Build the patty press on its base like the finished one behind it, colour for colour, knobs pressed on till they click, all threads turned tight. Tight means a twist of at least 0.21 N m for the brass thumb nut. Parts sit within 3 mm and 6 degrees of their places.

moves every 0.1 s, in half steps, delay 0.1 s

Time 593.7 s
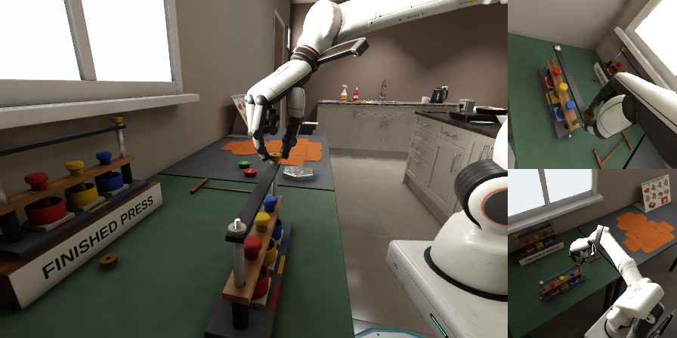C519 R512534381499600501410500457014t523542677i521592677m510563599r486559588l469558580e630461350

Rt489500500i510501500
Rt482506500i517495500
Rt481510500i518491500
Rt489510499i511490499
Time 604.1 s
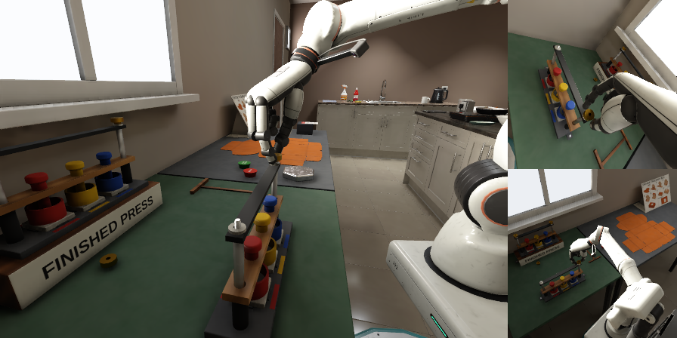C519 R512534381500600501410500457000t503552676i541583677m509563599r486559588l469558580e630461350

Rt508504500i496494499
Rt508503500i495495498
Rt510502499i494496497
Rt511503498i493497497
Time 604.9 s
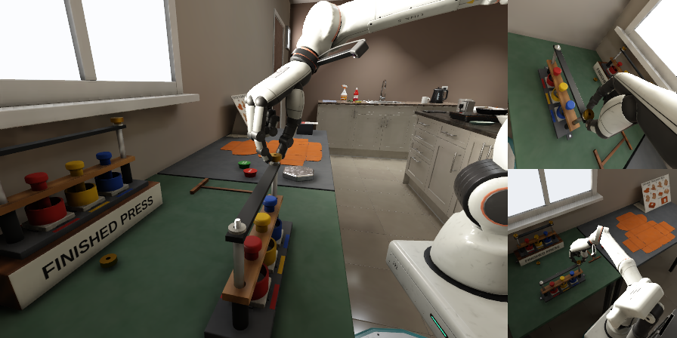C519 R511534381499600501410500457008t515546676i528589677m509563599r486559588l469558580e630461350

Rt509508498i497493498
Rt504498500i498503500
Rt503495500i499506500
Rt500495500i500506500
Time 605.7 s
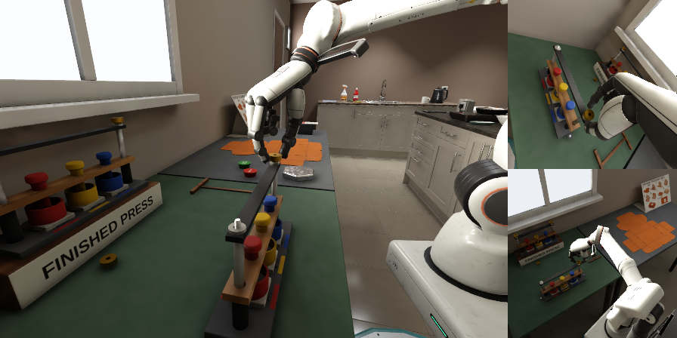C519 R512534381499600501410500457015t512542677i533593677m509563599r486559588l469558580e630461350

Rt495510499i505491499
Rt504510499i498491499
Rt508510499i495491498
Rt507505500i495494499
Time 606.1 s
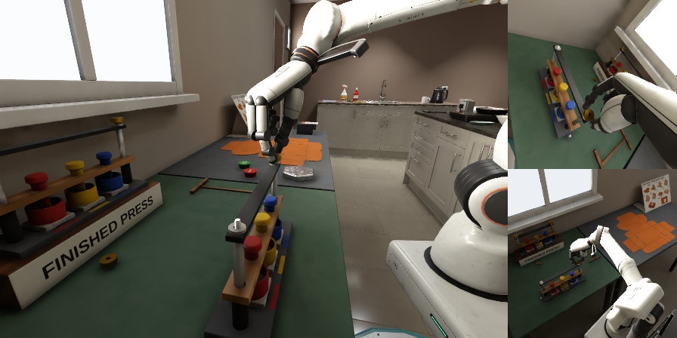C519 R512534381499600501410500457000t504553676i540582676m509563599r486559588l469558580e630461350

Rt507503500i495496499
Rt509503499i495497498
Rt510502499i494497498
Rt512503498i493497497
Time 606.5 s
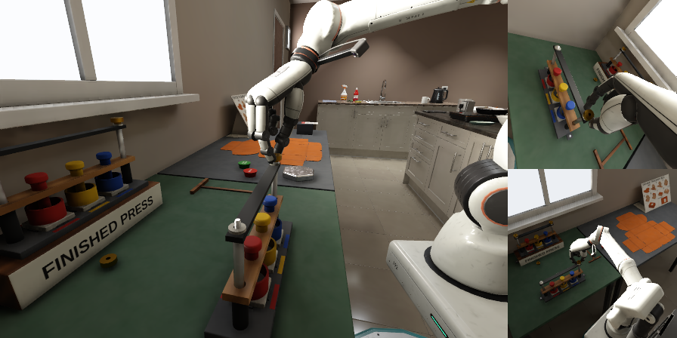C519 R512534381499600501410500457001t506551676i536584677m509563599r486559588l469558580e630461350

Rt513503498i491497498
Rt514505498i491496498
Rt513507498i492494498
Rt511509498
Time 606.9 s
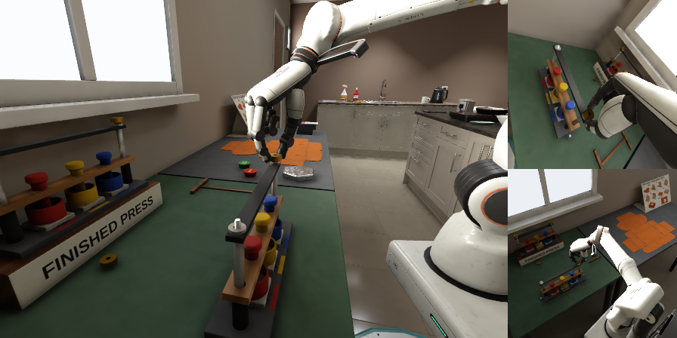C519 R511534381499600501410500457010t516545676i525589677m509563599r486559588l469558580e630461350

Rt506500500i498502500
Rt504497499i499505500
Rt502496499i499506500
Rt496497500i503504500
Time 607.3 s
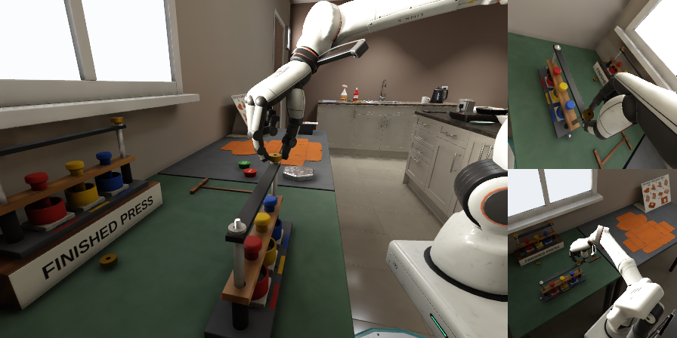C519 R511534381499600501410500457013t522543677i522591677m510563599r486559588l469558580e630461350

Rt487501500i512500500
Rt481506500i518494500
Rt482510500i517490500
Rt491510500i509490500
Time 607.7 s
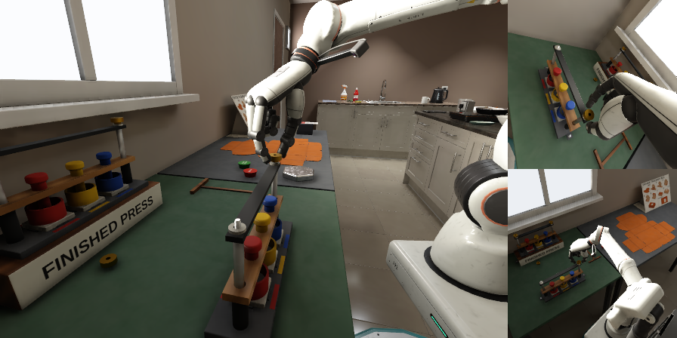C519 R512534381499600501410500457012t507544676i537591677m509563599r486559588l469558580e630461350

Rt501510500i500491499
Rt507510499i495491498
Rt508506500i494493498
Rt507504499i495495498
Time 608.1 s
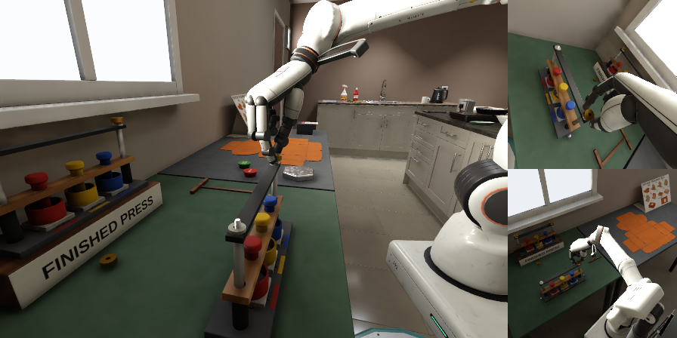C519 R512534381500600501410500457000t504553676i540582677m509563599r486559588l469558580e630461350

Rt508503499i495495498
Rt509503499i494496498
Rt511503499i493496498
Rt512503498i492496497
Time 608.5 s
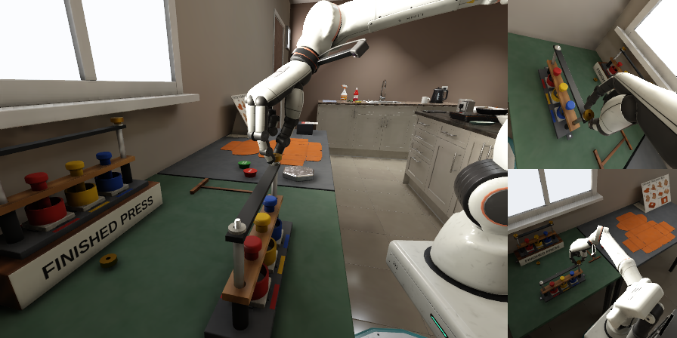C519 R511534381499600501410500457003t508550676i535585677m509563599r486559588l469558580e630461350

Rt513505498i492496498
R502500500t512506498i492495498
Rt511507498i494494498
Rt506499500i495502500
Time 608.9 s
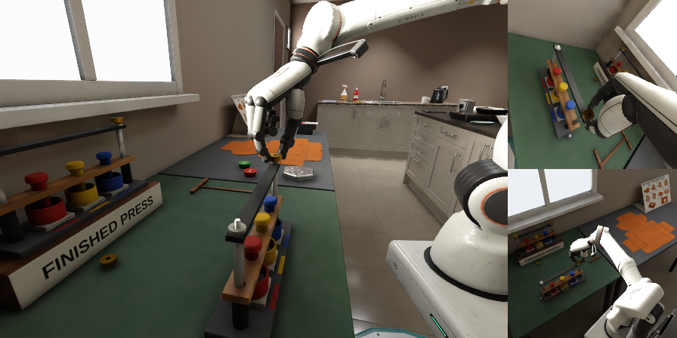C519 R511534381499600501410500457009t517545677i526589677m509563599r486559588l469558580e630461350

Rt504497500i498504500
Rt503495499i499506500
Rt499496500i501504500
Rt490499500i508501500
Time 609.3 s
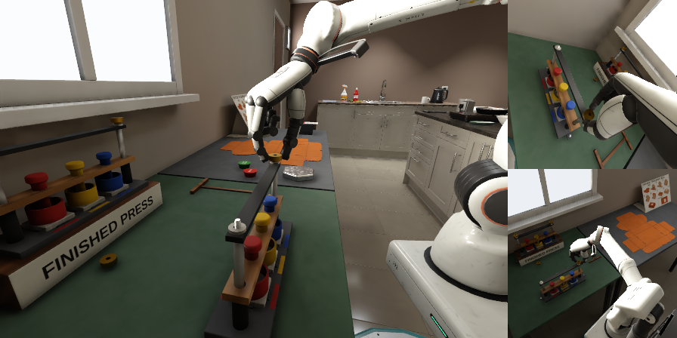C519 R512534381499600501410500457014t523542676i522592677m510563599r486559588l469558580e630461350

Rt482505500i516496500
Rt480510500i518492500
Rt487510500i512491500
Rt497510499i503491499
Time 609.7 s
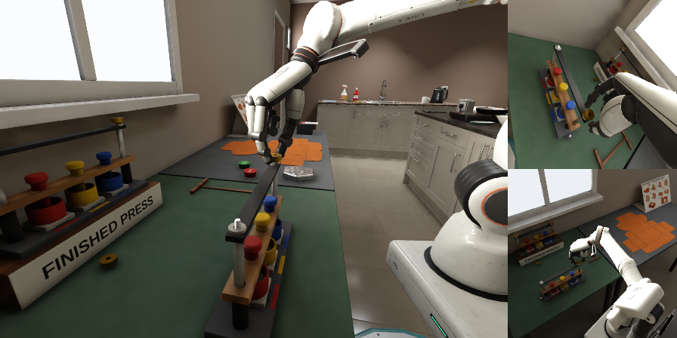C519 R512534381500600501410500457009t503546677i540589677m509563599r486559588l469558580e630461350

Rt505510499i496490498
Rt508509499i494491498
Rt508504500i496495499
Rt508503500i496496499
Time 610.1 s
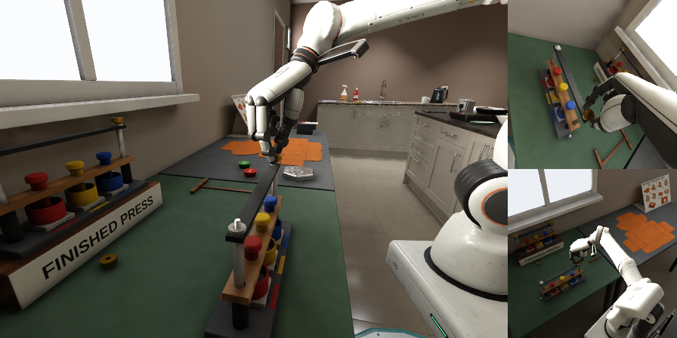C519 R512534381500600501410500457000t504554676i539582677m509563599r486559588l469558580e630461350

Rt509502499i495497498
Rt511502499i494497498
Rt512502498i492497497
Rt513504498i491496497
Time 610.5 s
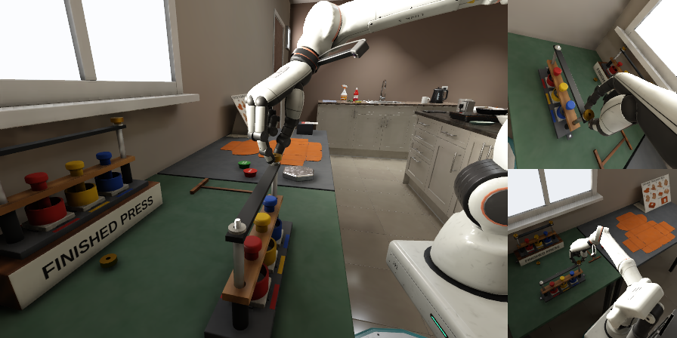C519 R512534381499600501410500457003t507550676i535585677m509563599r486559588l469558580e630461350

Rt514505498i491495498
Rt513507498i493494498
Rt511509498
Rt505499500i498502500
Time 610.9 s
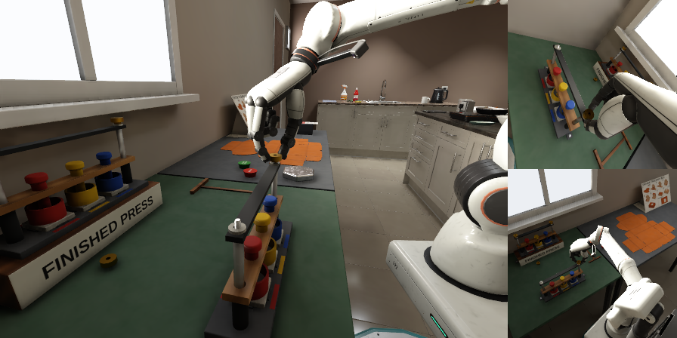C519 R511534381499600501410500457010t519545676i522589677m509563599r486559588l469558580e630461350

Rt503496500i499505500
Rt502495500i500505500
Rt495497500i505503500
Rt485502500i513499500
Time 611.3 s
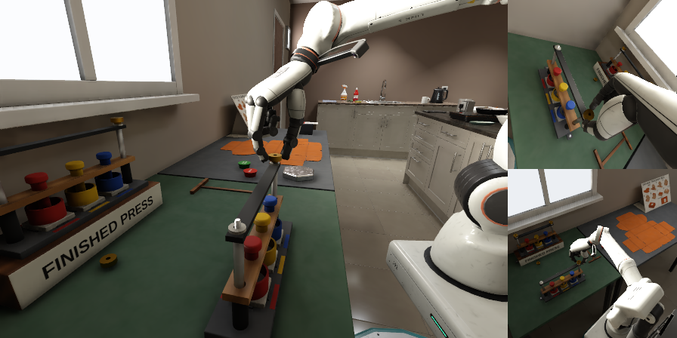C519 R512534381499600501410500457016t523541676i521593677m510563599r486559588l469558580e630461350

Rt480508500i518493500
Rt483510500i516491500
Rt493510499i507491499
Rt503510499i499491499
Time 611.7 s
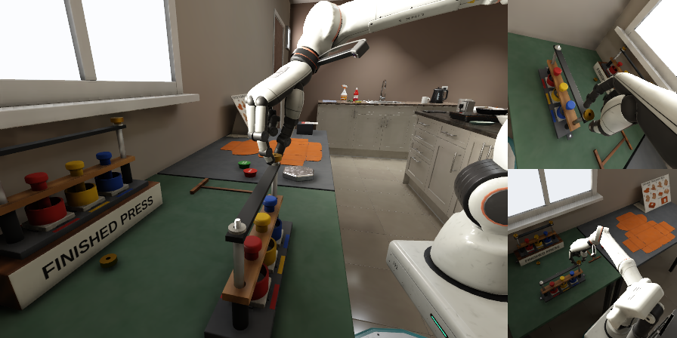C519 R512534381500600501410500457006t501548677i542587677m509563599r486559588l469558580e630461350

Rt508510499i494490498
Rt508506500i495493499
Rt507504500i495495499
Rt508503499i495496498
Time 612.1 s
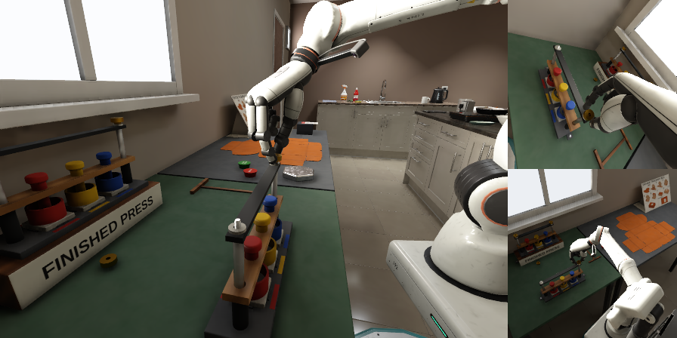C519 R512534381499600501410500457000t504553676i539583677m509563599r486559588l469558580e630461350

Rt510503499i494496498
Rt511503498i492497497
Rt512503498i491496497
Rt513505498i491495498
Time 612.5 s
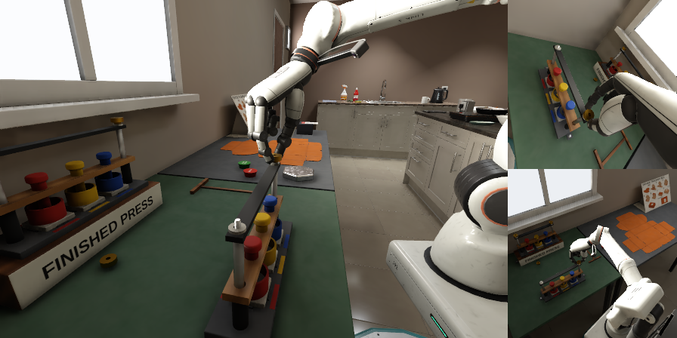C519 R512534381499600501410500457005t510548676i532587677m509563599r486559588l469558580e630461350

Rt512506498i493494498
Rt510508498i495493498
Rt506499500i497502500
Rt504497500i498505500
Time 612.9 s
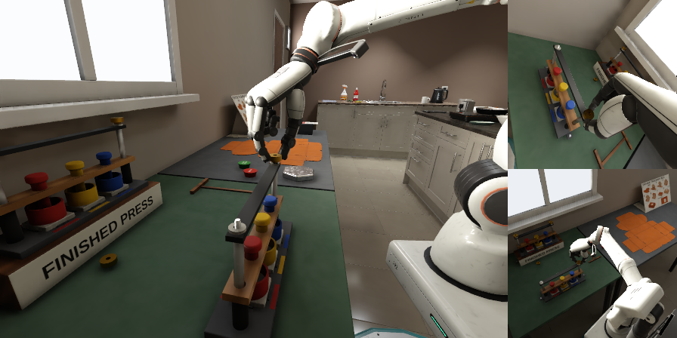C519 R512534381499600501410500457010t520545677i522589677m509563599r486559588l469558580e630461350

Rt503495499i499506500
R500500500t497497500i502504500
Rt488500500i510500500
Rt481505500i517495500
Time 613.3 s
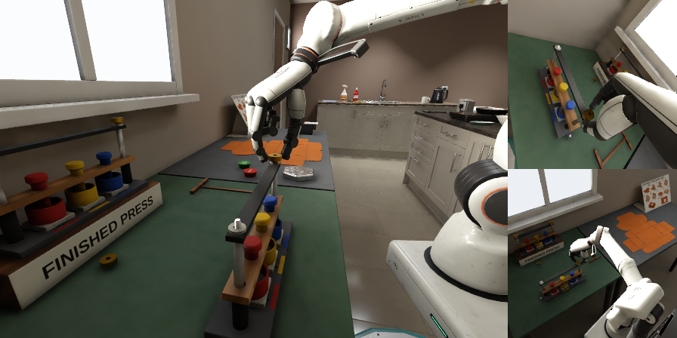C519 R512534381499600501410500457017t522540676i523595677m510563599r486559588l469558580e630461350

Rt481510500i518491500
Rt489510500i510491500
Rt499510499i502491499
Rt506510499i495491498
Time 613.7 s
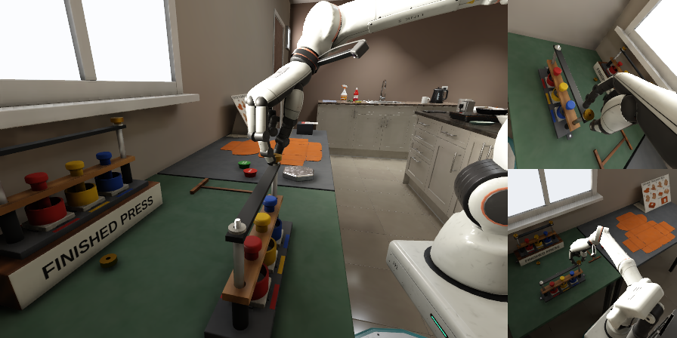C519 R512534381500600501410500457003t501550677i542585677m509563599r486559588l469558580e630461350

Rt508509499i495491498
Rt507504500i495495499
Rt508503499i496496498
Rt509502499i494497498
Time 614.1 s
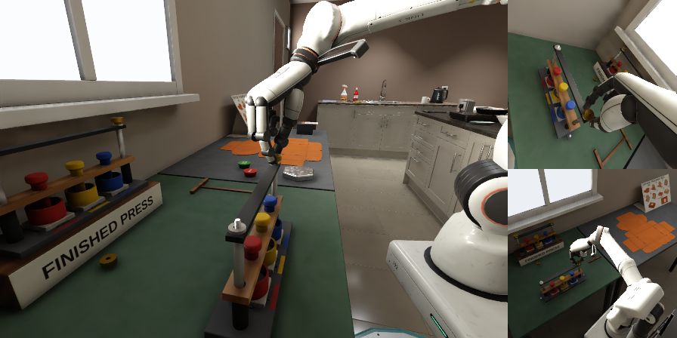C519 R512534381499600501410500457000t504553676i538582677m509563599r486559588l469558580e630461350

Rt511502499i493497498
Rt513503499i492497498
Rt514504498i492496497
Rt514506498i492495498
